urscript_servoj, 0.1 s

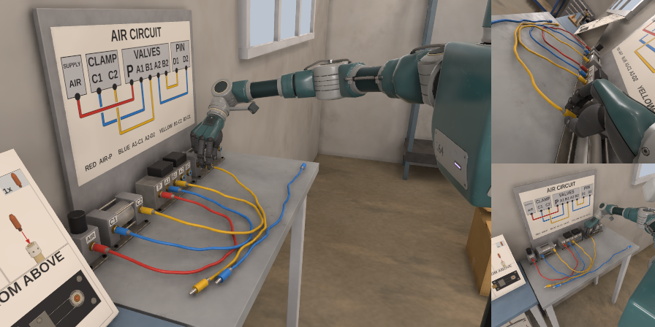R joints 73 58 -81 48 134 -77 -98, 590 -389 48, 11 14 -98, 23 96 16, 8, tips 15 35 124, 24 58 125, 6 58 125, -10 42 56, -22 41 51. Torso joints 720. Base. Camera 356 611 454, 12 -92 -37, -99 -12 0
servoj([1.2695, 1.0079, -1.4087, 0.8416, 2.3384, -1.3469, -1.7052])
rq_move(233)
set_thumb([0.015, 0.035, 0.124])
set_index([0.024, 0.058, 0.125])
set_middle([0.006, 0.058, 0.125])
set_ring([-0.010, 0.042, 0.056])
set_little([-0.022, 0.041, 0.051])
set_torso([0.720])
set_base([0.000, 0.000, 0.0000])

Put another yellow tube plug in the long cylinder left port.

servoj([1.2696, 1.0066, -1.4088, 0.8389, 2.3382, -1.3478, -1.7056])
rq_move(255)
set_thumb([0.017, 0.057, 0.116])
set_index([0.022, 0.047, 0.121])
set_middle([0.006, 0.046, 0.120])
set_ring([-0.011, 0.043, 0.055])
set_little([-0.021, 0.041, 0.051])
set_base([0.000, 0.000, -0.0001])
